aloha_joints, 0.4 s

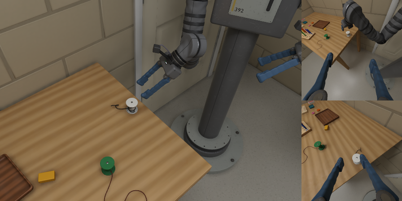R joints 18 -4 -10 125 15 -148 -83, 502 -317 147, 40 -58 -71, -83 -56 0, 56. L joints 43 44 -25 137 -120 99 -57, 394 74 290, 15 -74 -66, -96 4 -27, 124. Camera 1180 -78 915, -62 -19 -76, -33 94 4
[0.747, 0.769, -0.429, 2.383, -2.102, 1.733, -0.994, 1.00, 0.309, -0.072, -0.169, 2.177, 0.258, -2.579, -1.457, 0.45]

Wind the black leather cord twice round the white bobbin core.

done
